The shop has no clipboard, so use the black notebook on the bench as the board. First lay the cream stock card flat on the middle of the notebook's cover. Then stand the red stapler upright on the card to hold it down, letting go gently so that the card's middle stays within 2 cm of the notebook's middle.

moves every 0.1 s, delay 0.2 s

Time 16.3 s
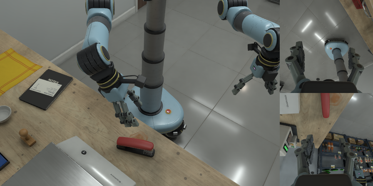C550 R498650358546588488525500597066e466609444 L601661391500600500401500487104e591622468

R500520501e500520500 L500520501e500521500
R500518501e500520500 L500517500e500520499
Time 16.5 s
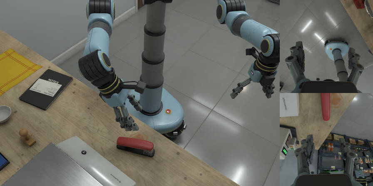C550 R498655358546588488525500597066e466614444 L601666391500600500401500487104e591627468

R500519501e500520499 L500518500e500520499
R500520501e500520500 L500519500e500521500
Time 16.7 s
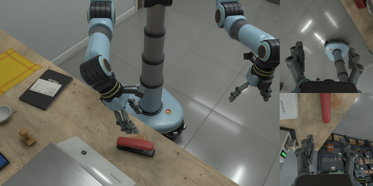C550 R498660358546588488525500597066e466618444 L601671391500600500401500487104e591631468

R500519500e500520499 L500519501e500521500
R500518500e500521499 L500519501e500521500
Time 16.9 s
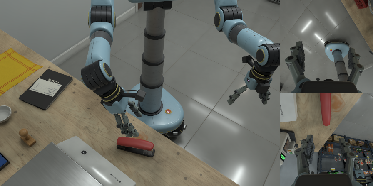C550 R498664358546588488525500597066e466623444 L601675391500600500401500487104e591635468

R500519501e500521500 L500519501e500521499
R499519501e500521500 L500519500e500520500
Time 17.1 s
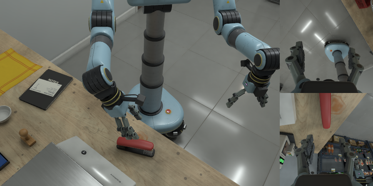C550 R498669358546588488525500597066e466627444 L601679391500600500401500487104e591640468

R499518501e500520499 L500519500e500520499
R500519501e500520499 L500518501e500521499
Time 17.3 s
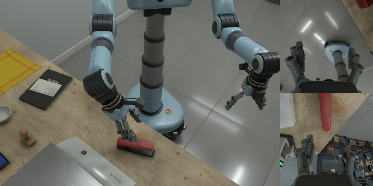C550 R498673358546588488525500597066e466632444 L601684391500600500401500487104e591644468

R500519500e500521499 L500518501e500521500
R500519500e500521499 L500519501e500521499
